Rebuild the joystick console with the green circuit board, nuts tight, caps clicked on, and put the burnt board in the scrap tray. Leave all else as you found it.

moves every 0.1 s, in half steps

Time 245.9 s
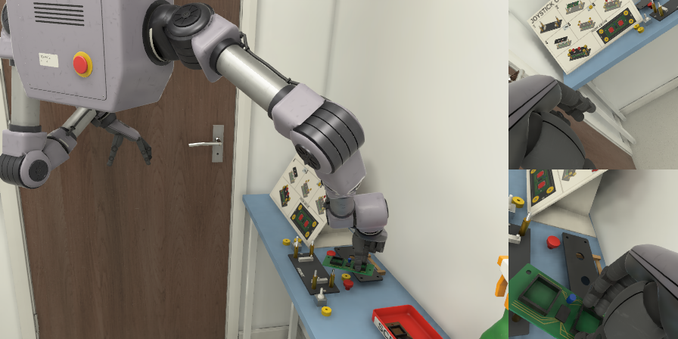C520 R576650494501600501540499592027t515526624i522568626m505568626r488543557l472540551e532550419 L407621578500600500406500465096t515512623i526395624m505394625r484394622l460398603e365601499

R481498515502524499500
R475498517500528500500
R460498527500544500500
R447502537502558499500
R439506543502562499500
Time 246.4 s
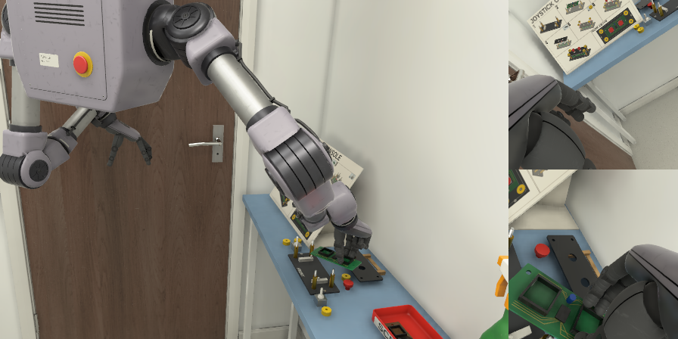C520 R567650500502600501570498572027t515526624i522568626m505568626r488543557l472540551e519564416 L407621577500600500406500465096t515512623i526395624m505394625r484394622l460398603e366601499

R439514543500562500500
R446532539500560500500
R454550533499554498500
R470556520497540499500
R487548509498526501500
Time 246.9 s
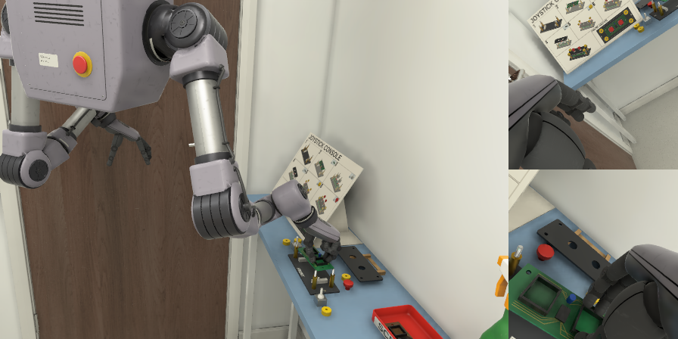C520 R554659509503600499596498528027t515526624i522568626m505568626r488543557l472540551e489592433 L406621578500600500406500465096t515512623i526395624m505394625r484394622l460398603e366601499

R496532502500512500500
R497516499
R499506498
hold
hold
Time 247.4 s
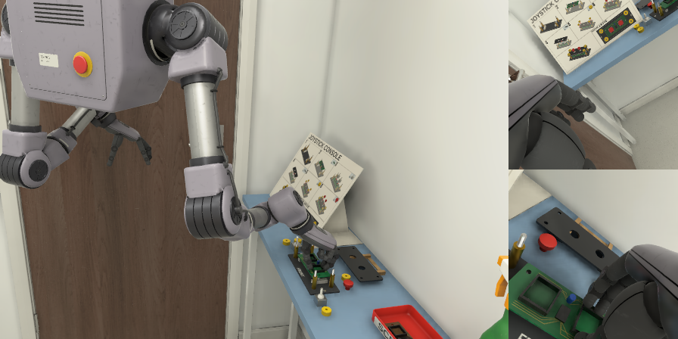C520 R553664509503600499597498523027t515526624i522568626m505568626r488543557l472540551e486594437 L407621578500600500406500465096t515512623i526395624m505394625r484394622l460398603e365601499

hold
hold
R501500502503500501500
R501504502505500502500
R500506500508498503500
hold
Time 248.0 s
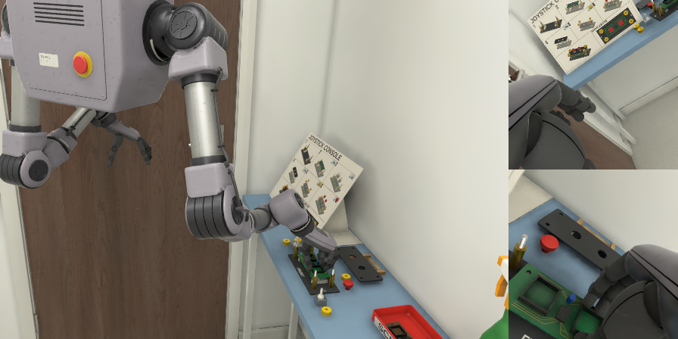C520 R553665510501600503597498523027t515526624i522568626m505568626r488543557l472540551e487593436 L407621578500600500406500465096t515512623i526395624m505394625r484394622l460398603e365601499

hold
R500504500
R500506500
R500508500
R500508500
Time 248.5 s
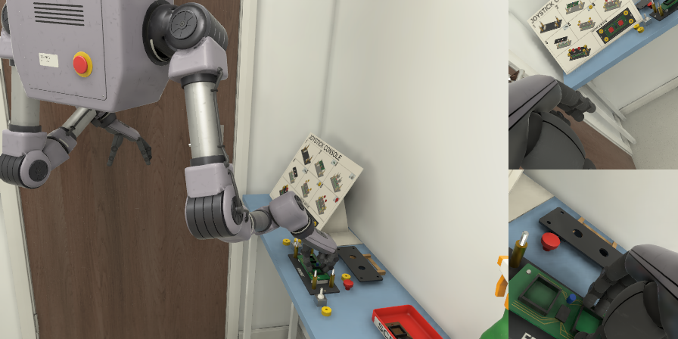C520 R553666510501600504597498524027t515526624i522568626m505568626r488543557l472540551e487594436 L407621578500600500406500465096t515512623i526395624m505394625r484394622l460398603e365601499

R500508500
R500506500
hold
R500502500
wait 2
Rt501510498i500494499m500495498
Rt500502500i500499500m500499500
Rt500499500i500501500m500501500
hold
Rt500499500i500501500m500501500
Ri500501500m500501500
Rt500496500i500504500m500504500
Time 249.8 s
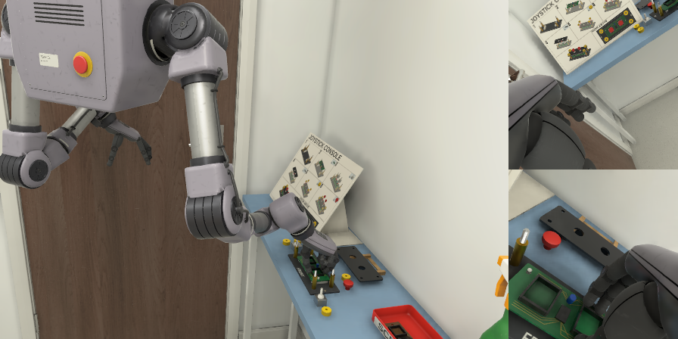C520 R553667510501600504597498524031t514524624i523570626m505570626r488543557l472540551e487594436 L407621578500600500406500465096t515512623i526395624m505394625r484394622l460398603e365601499

Rt500495500m500506500r500498503l500499503
Rt501494500m500504500r500498506l501498505
Rt501498500m500503500r500498507l501498506
Rm500502500r500499505l500499505
Rt500501500r500499504
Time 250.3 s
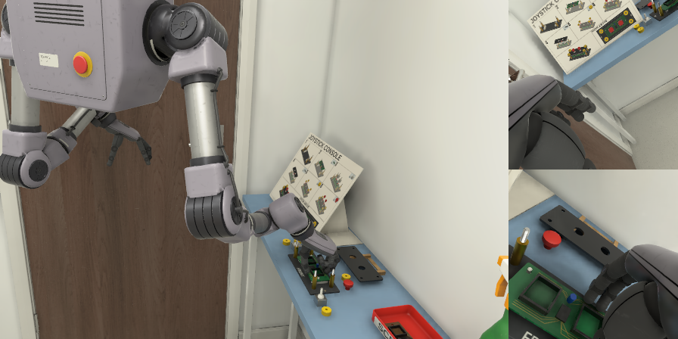C520 R553667510501600504597498524039t515519624i523573626m505574625r489540564l473537558e486594436 L407621578500600500406500465096t515512623i526395624m505394625r484394622l460398603e365601499

Rt500501500
Rl500500501
hold
R500496500
R500484500
R500468504m500499500
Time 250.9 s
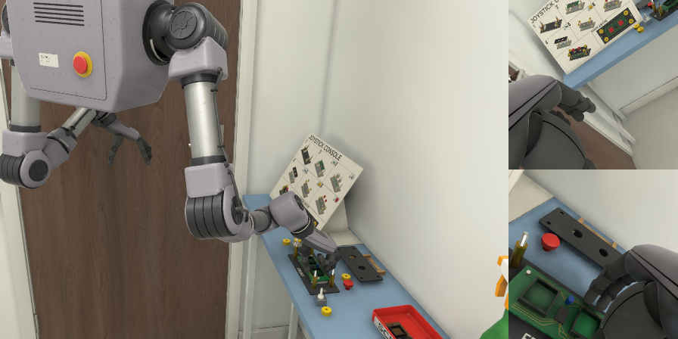C520 R553665510501600504597498523039t515520624i523573626m505575625r489540566l473538559e487594436 L407621578500600500406500465096t515512623i526395624m505394625r484394622l460398603e365601499

R498446517
R491436539
R482448570498500501500
R475470594496502502500
R470488608496502502500
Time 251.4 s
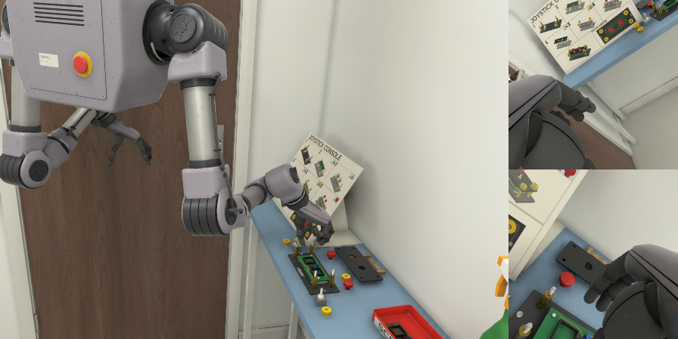C520 R549652526501600502597499523038t515520624i523573626m505574625r489540566l473538559e484598446 L407621578500600500406500465096t515512623i526395624m505394625r484394622l460398603e366601499

R472498607496500502500
R475508596
R480518578497500499500
R485530553
R492532531
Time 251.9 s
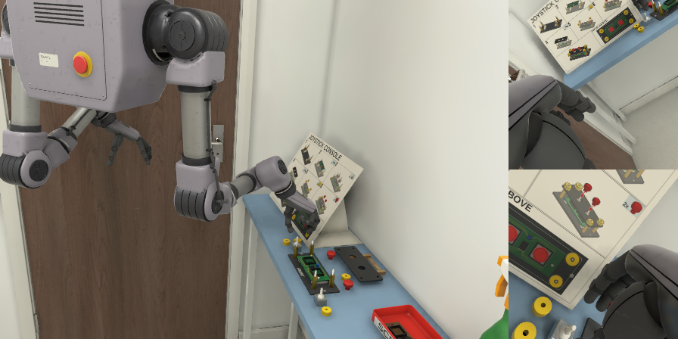C520 R544657548500600500597500523038t515520624i523573626m505574625r489540566l473538559e475603472 L407621578500600500406500465096t515512623i526395624m505394625r484394622l460398603e366601499

R497524511
R498514501
R500506500
R502502499
hold
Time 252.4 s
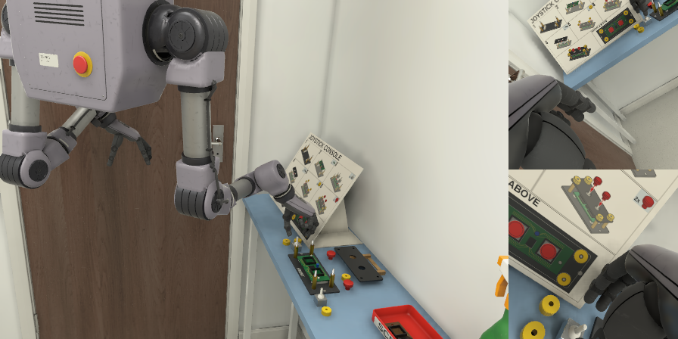C520 R543660548500600500597500523038t515520624i523573626m505574625r489540566l473538559e475603474 L407621578500600500406500465096t515512623i526395624m505394625r484394622l460398603e365601499

hold
R498524496500498500500t500501500m500499500
R498546496
R498546496501498502500
R498536501
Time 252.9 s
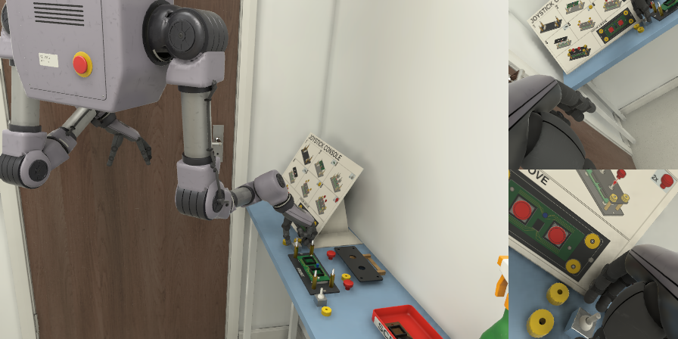C520 R543668548499600500597500524037t515521624i523573626m505573625r489540566l473538559e476603474 L407621578500600500406500465096t515512623i526395624m505394625r484394622l460398603e365601499

R500520500500500500500
R500506500
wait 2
Rt500503500i500495500m500497500
Rt500505500i499493500m500495500
Rm500495500
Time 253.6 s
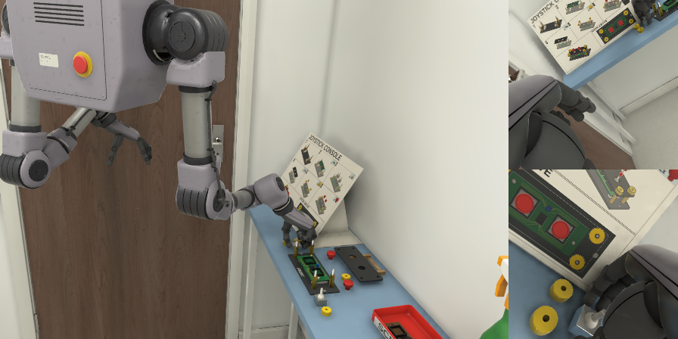C520 R543670548500600500597500524031t515523624i522569626m505570625r489540566l473538559e476603475 L407621578500600500406500465096t515512623i526395624m505394625r484394622l460398603e365601499

Rt500504500i499493499m500495500
Rt500504500i499493499m500495500
Rt500504500m500495500
Rt500499500i500501500m500495500
Rt500505499i500498499m500499499
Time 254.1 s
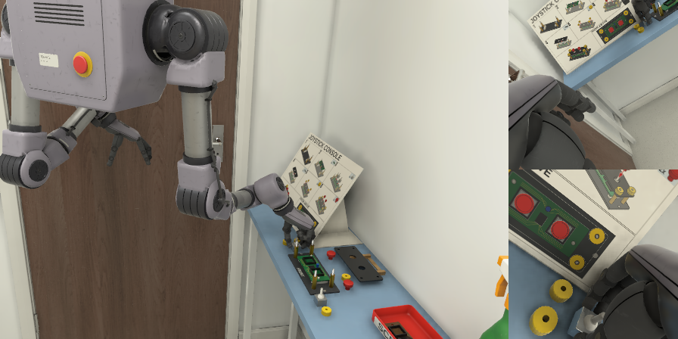C520 R543670548500600500597500524024t515525625i522564626m505564626r489540566l473538559e476603475 L407621578500600500406500465096t515512623i526395624m505394625r484394622l460398603e365601499

Rt501512497i500495498m500497498r500501498l500500498
Rt501518495i499492498m500495497r500500497
R500496500m500493497r500500497l500500497
R500488500i499491498r500500497
R500470500r500500497l500500498
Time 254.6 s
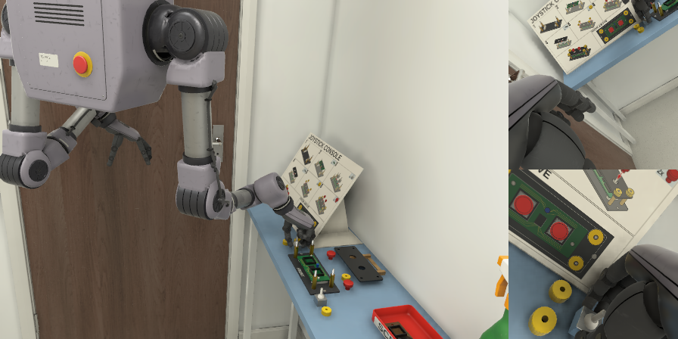C520 R543668548500600500597500524021t515528624i522564625m505564625r489540562l473538557e476603474 L407621578500600500406500465096t515512623i526395624m505394625r484394622l460398603e365601499

R500444500r500500497l500500498
R502422490r500500497l500500498
R509412470
R517426442t502515496r500501497l500501498
R525462413
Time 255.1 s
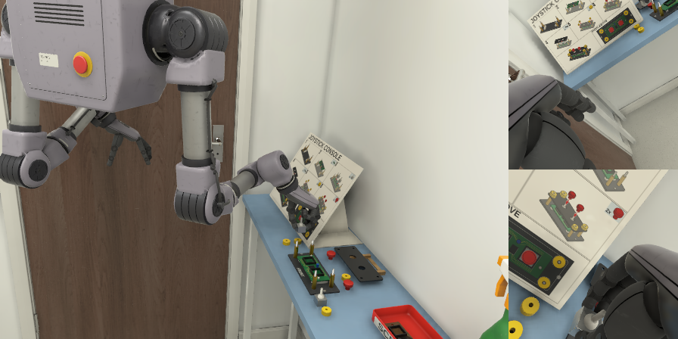C520 R545649541500600500597500524021t515528624i522563626m505564625r488541558l473538554e477602466 L407621578500600500406500465096t515512623i526395624m505394625r484394622l460398603e365601499

R526502407498502501500
R523536423r500501499l500501498
R514554450
R506556477
R503544492
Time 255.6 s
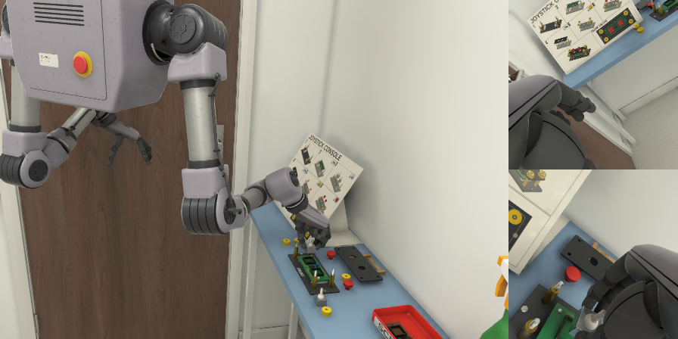C520 R550658524499600500597501523021t515528624i522563626m505564625r488542556l472539551e483599449 L407621577500600500406500465096t515512623i526395624m505394625r484394622l460398603e365601499

R500526500
R500512500
hold
hold
hold
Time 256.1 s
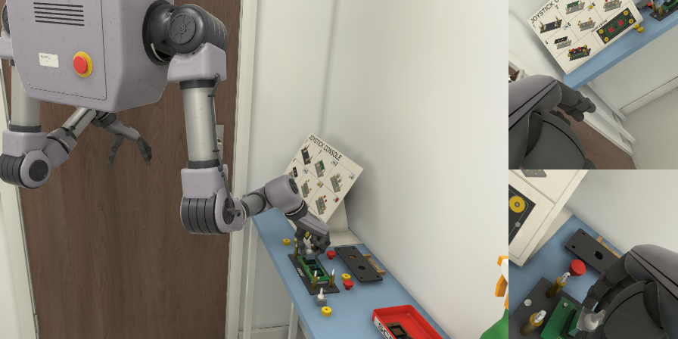C520 R550661524500600500597501523021t515528624i522563626m505564625r488542556l472539551e482599450 L407621578500600500406500465096t515512623i526395624m505394625r484394622l460398603e365601499

R502502499504502498500
R504504498509506495500
R503504496509506495500
R501504497505502497500
hold
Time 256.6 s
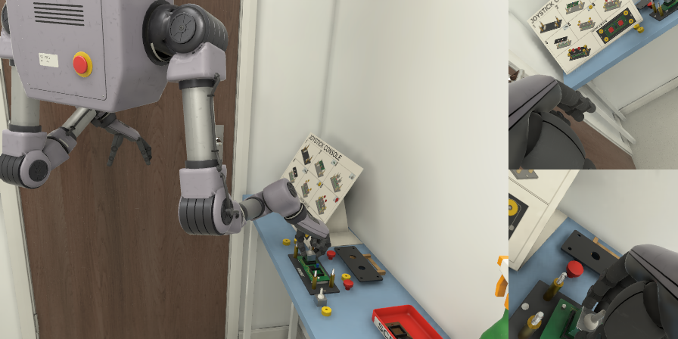C520 R550662523502600505598497520021t515528624i522563626m505564625r488542556l472539551e482599448 L407621578500600500406500465096t515512623i526395624m505394625r484394622l460398603e365601499

R500506500
R500508500
R500508500
R500510500
R500510500
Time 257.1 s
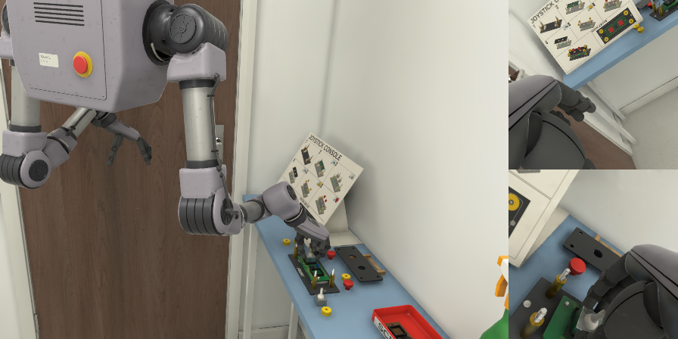C520 R550665524502600505598497520021t515528624i522563626m505564625r488542556l472539551e482599449 L407621578500600500406500465096t515512623i526395624m505394625r484394622l460398603e365601499

R500506500
hold
R500502500
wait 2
Rt501508498i500495498m500497499
Rt501500500i500499500m500499500
Rt500499500i500501500m500501500
Ri500501500
Rt500499500i500501500m500501500
Ri500501500m500502500
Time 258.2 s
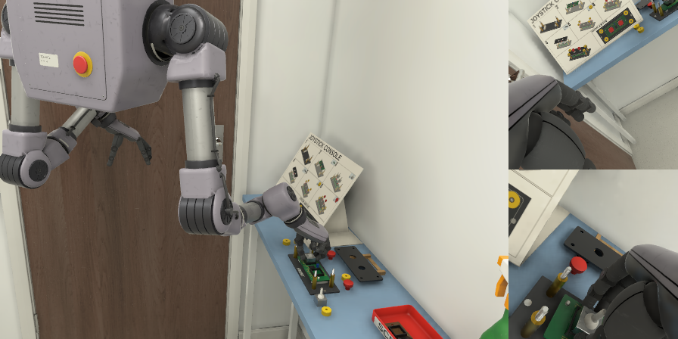C520 R550665524502600505598497520025t515525624i522565626m505566625r488542556l472539551e481599449 L407621578500600500406500465096t515512623i526395624m505394625r484394622l460398603e365601499

Rt500495500i501505500m500505500
Rt500494500i501508500m500507500r500499505l500499504
Rt500496500m500505500r500498506
Rt500499500r500498506l500499505
Rr500499505l500499505
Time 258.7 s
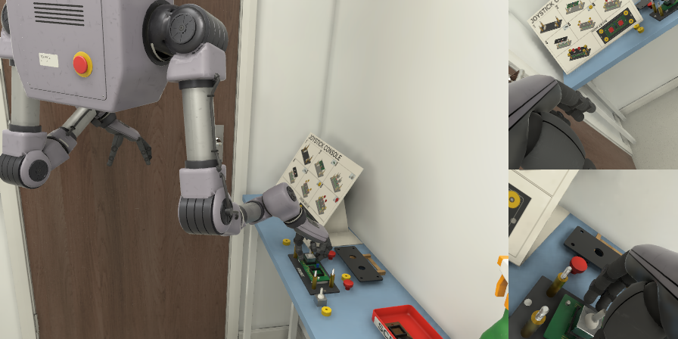C520 R550665524502600505598497520037t515520624i523573626m505572625r489540562l473538555e481599449 L407621578500600500406500465096t515512623i526395624m505394625r484394622l460398603e365601499

Rr500500504
R500484500
R500456500l500500501
R502442486
R502448461498500501500
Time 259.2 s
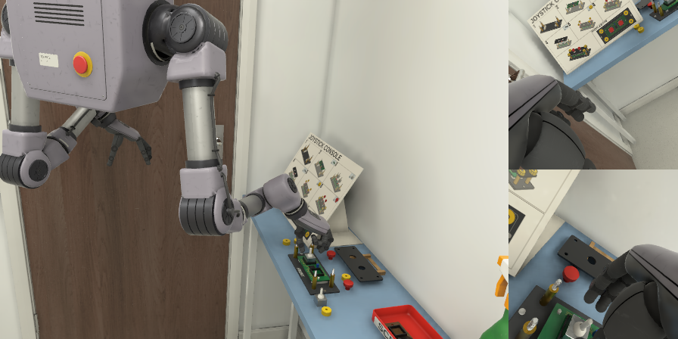C520 R551657523503600505598496520037t515521624i523573626m505572625r489540566l473537559e483598445 L407621578500600500406500465096t515512623i526395624m505394625r484394622l460398603e365601499

R503464433496498502500
R507480409496498502500
R507492397496498502500
R506498395496498502500
R506504402
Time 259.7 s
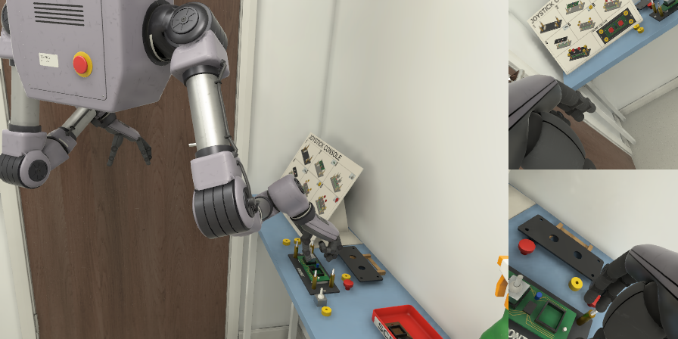C520 R552652498501600502598498522037t515521624i523573626m505572625r489540566l473537559e493582420 L407621578500600500406500465096t515512623i526395624m505394625r484394622l460398603e365601499

R506512416496500502500
R503522433
R501532459
R500532478500498500500
R499522494
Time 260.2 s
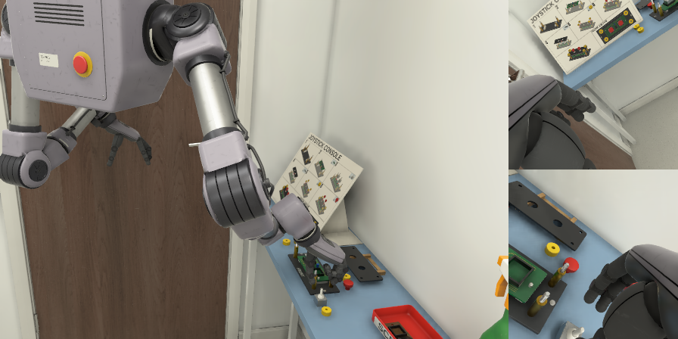C520 R552658483500600501597500523037t515521624i523573626m505572625r489540566l473537559e497572411 L407621578500600500406500465096t515512623i526395624m505394625r484394622l460398603e365601499

R502510499
R500504500
hold
hold
hold
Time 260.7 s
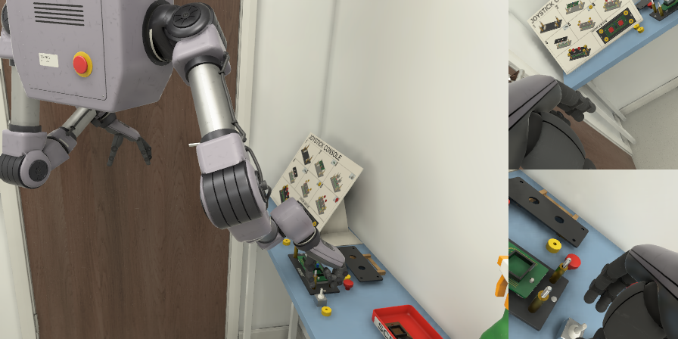C520 R552660483500600501597499523037t515521624i523573626m505572625r489540566l473537559e496573411 L407621578500600500406500465096t515512623i526395624m505394625r484394622l460398603e365601499

R499522498498500501500
R498544496498498501500
R496548500
R498536501
R500520500
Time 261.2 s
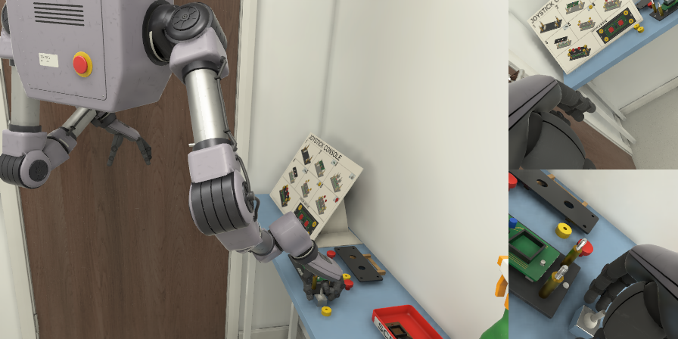C520 R552669482500600500597500524037t515521624i523573626m505572625r489540566l473537559e491579416 L407621578500600500406500465096t515512623i526395624m505394625r484394622l460398603e365601499

hold
hold
hold
Rt500504500i500495500m500497500
Rt500505500i499494500m500495500
Rt500505500i499494500
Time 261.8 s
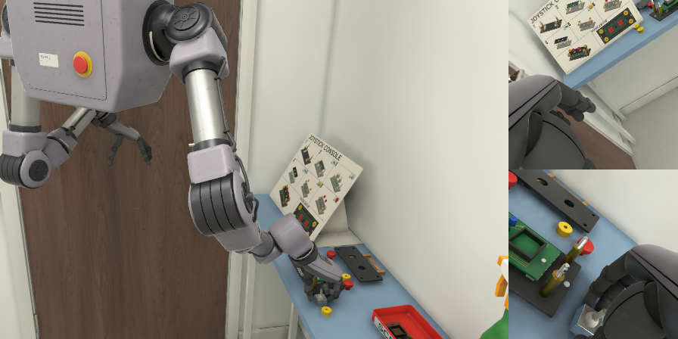C520 R552670482500600500597500524029t515524624i522568626m505569625r489540566l473537559e491580416 L407621578500600500406500465096t515512623i526395624m505394625r484394622l460398603e365601499

Rt500504500i499494500m500495500
Rt500504500i499494500m500495500
Rt500504500i499493499m500495500
Rt500501500i500497499m500499500
Rt501507498i500496499m500498499r500500499l500500499
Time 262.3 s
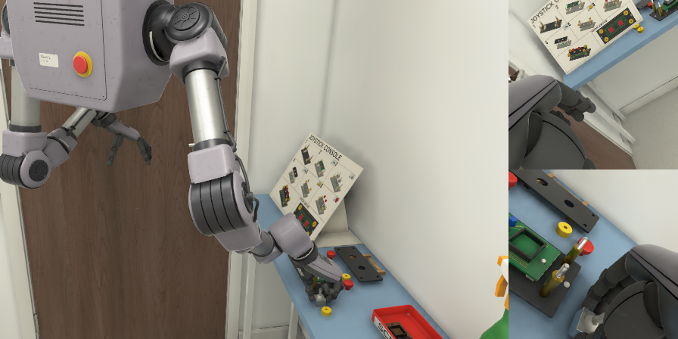C520 R552669482500600500597500524024t515525625i522563626m505565625r489540566l473537559e491580416 L407621578500600500406500465096t515512623i526395624m505394625r484394622l460398603e365601499

Rt501514496i500494498m500496498r500500497l500500497
Rt502518495i499492497m500494497
R500496500t501516495i499491497r500500497
R500488500i499490497m500493497r500500497l500500498
R502468499l500500498
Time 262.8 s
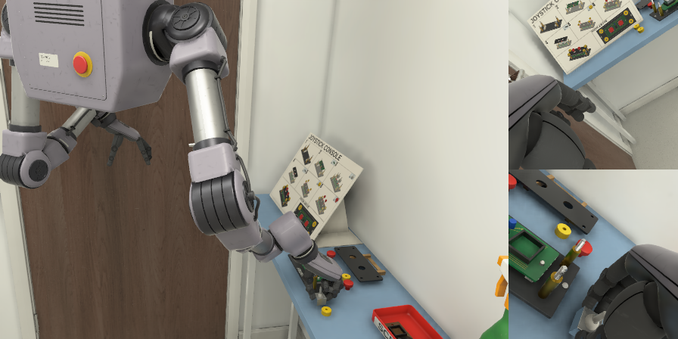C520 R552668482500600500597500524021t515528624i522563625m505564625r489540561l473538556e491579415 L407621578500600500406500465096t515512623i526395624m505394625r484394622l460398603e365601499

R503442501t502516496r500500497l500500498
R502422512r500501497l500501498
R501410538
R503428566m500493498r500501498l500501498
R505460597500502500500
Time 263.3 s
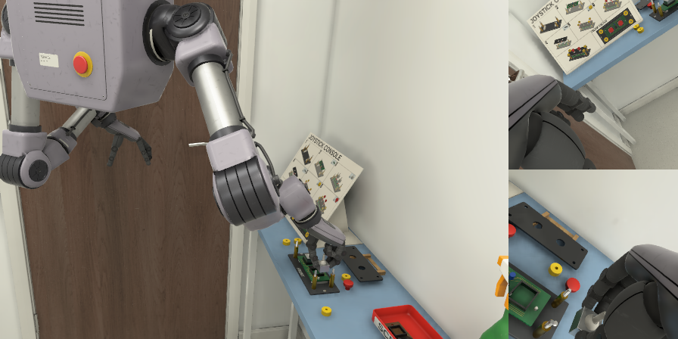C520 R553648492500600500597500523021t515528624i522563625m505564625r488541557l473539553e501572412 L407621577500600500406500465096t515512623i526395624m505394625r484394622l460398603e365601499

R503502602
R500536588r500501499l500501499
R500552556
R500554527500500500500
R500544509
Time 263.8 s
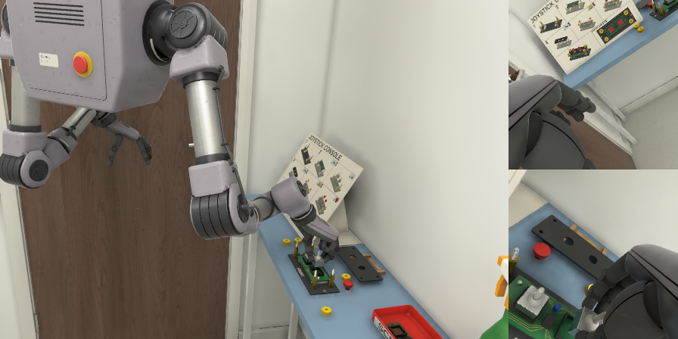C520 R553659509500600500597501523021t515528624i522563625m505564625r488542556l472540552e490592433 L407621578500600500406500465096t515512623i526395624m505394625r484394622l460398603e366601499

R501528502
R500512500
hold
hold
hold
R502502499500502500500
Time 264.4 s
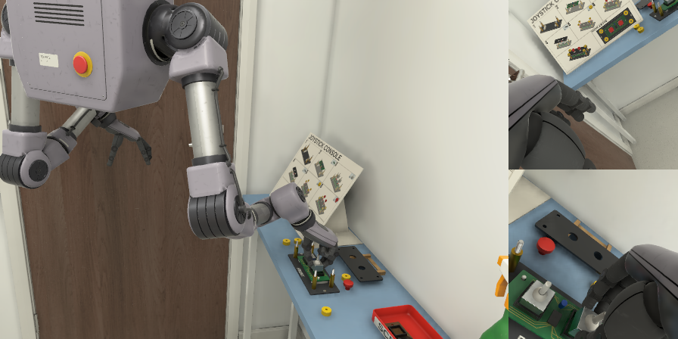C520 R553661509500600500597500522021t515528624i522563625m505564625r488542556l472540552e488593435 L407621578500600500406500465096t515512623i526395624m505394625r484394622l460398603e365601499

R504504498499506498500
R504504500499506498500
hold
R500502500
R500506500
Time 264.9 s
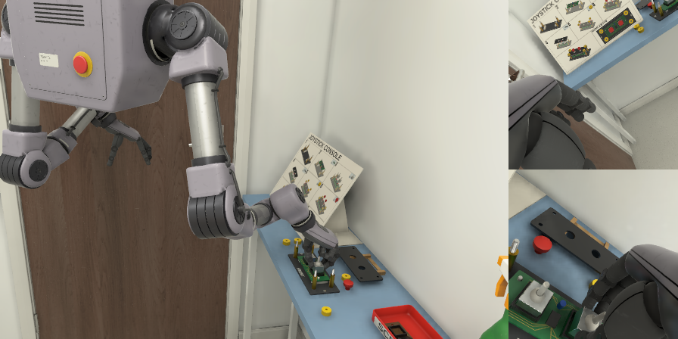C520 R554662509501600500598499519021t515528624i522563625m505564625r488542556l472540552e488594436 L407621578500600500406500465096t515512623i526395624m505394625r484394622l460398603e365601499

R500510500
R500510500
R499510498
R500508500
R500506500
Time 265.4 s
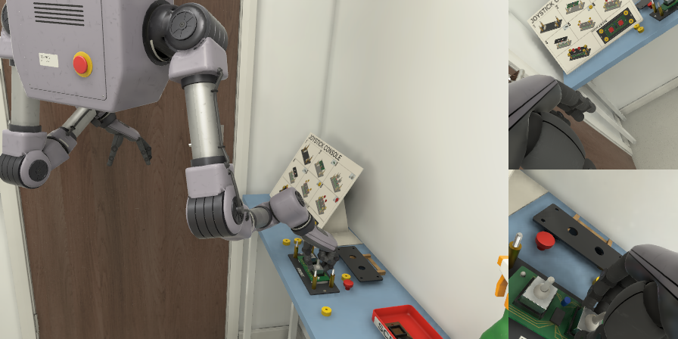C520 R554665509501600500598499520021t515528624i522563625m505564625r488542556l472540552e487594438 L407621578500600500406500465096t515512623i526395624m505394625r484394622l460398603e365601499

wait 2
Rt502512497i499493498m500495498
Rt501504499i500498499m500498499
Rt500499500i500501500m500501500
hold
Rt500499500i500501500m500501500
R500502500i500501500m500501500
Rt500497500i500503500m500503500
Rt500495500i501506500m500505500r500499503l500499502
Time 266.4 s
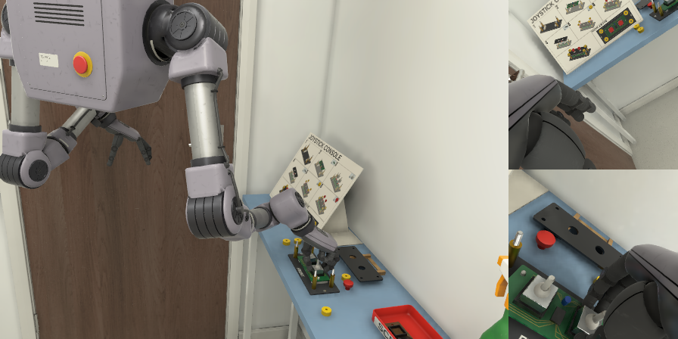C520 R554665509501600500598499520026t515525624i522566625m505567625r488542556l472540552e487594438 L407621578500600500406500465096t515512623i526395624m505394625r484394622l460398603e365601499

Rt500496500r500499505l500499504
Rt500499500r500498506l500499505
Rm500501500r500499506l500499505
Rl500499504
Rr500500503
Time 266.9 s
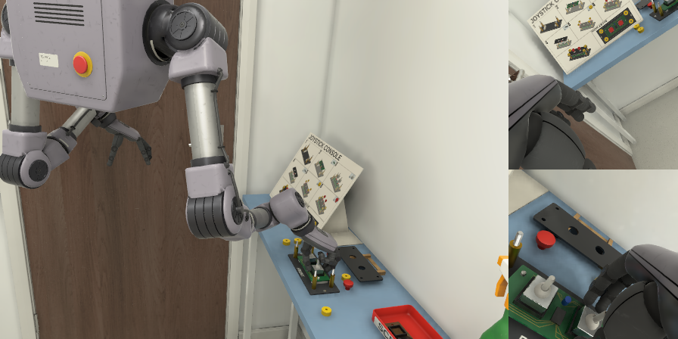C520 R554665509501600500598499520034t515522624i523571625m505571625r489540564l473538558e487594438 L407621578500600500406500465096t515512623i526395624m505394625r484394622l460398603e365601499

hold
hold
R500470500t500497500i500504500m500504500
R505444502t500493500i501507500m500507500
R533438516t500490500i501510500m500510500
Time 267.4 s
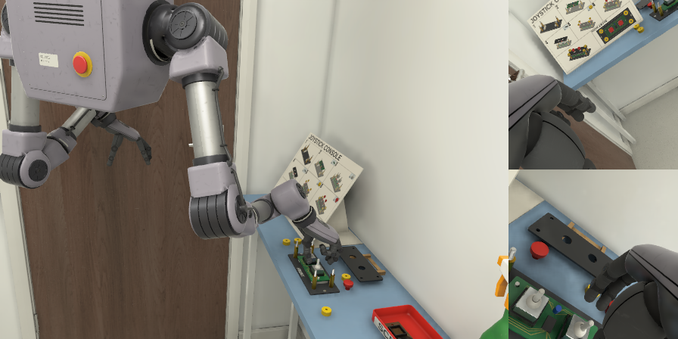C520 R555658509501600500598499519044t515518624i523576626m505576625r489540566l473538559e489593435 L407621577500600500406500465096t515512623i526395624m505394625r484394622l460398603e365601499

R561452536t500489500i501510500m500511500
R588468553502498499500t500489500i501511500m500511500
R602490558501496497500t500489500i501511500m500511500
R602506558499496498500t500489500i501510500m500510500
R586518552t500493500
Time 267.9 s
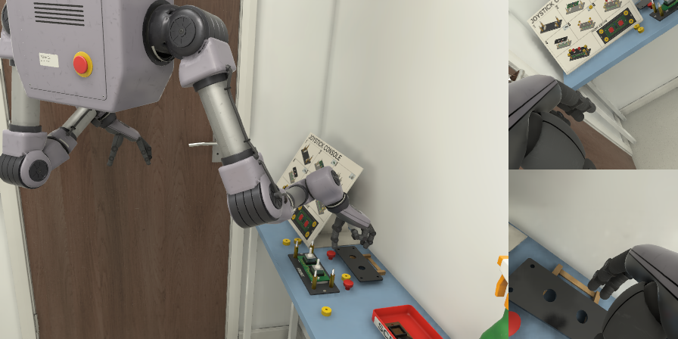C520 R580654523501600500598499522078t515501624i525593626m505593625r489540566l473538559e506593449 L407621578500600500406500465096t515512623i526395624m505394625r484394622l460398603e365601499

R561534536502498499500
R532544517
R510536506
R502522504
hold
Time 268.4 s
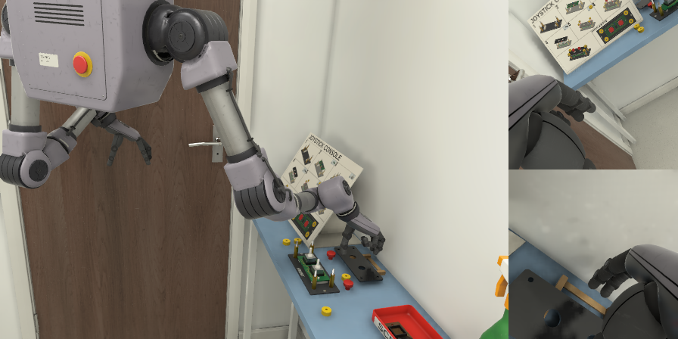C520 R586661528501600501597499523081t515499624i525595626m505595625r489540566l473538559e509594462 L407621578500600500406500465096t515512623i526395624m505394625r484394622l460398603e365601499

R499504498
hold
hold
R500520500
R500538500498500501500
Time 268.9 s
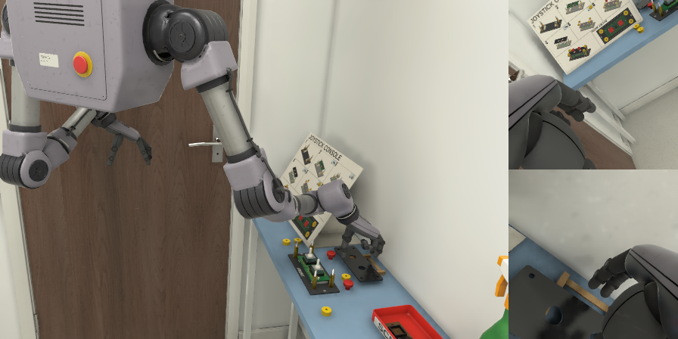C520 R586665527501600500597499523081t515499624i525595626m505595625r489540566l473538559e508595463 L407621578500600500406500465096t515512623i526395624m505394625r484394622l460398603e365601499

R498540501
R500534500
R499522498
hold
hold
hold
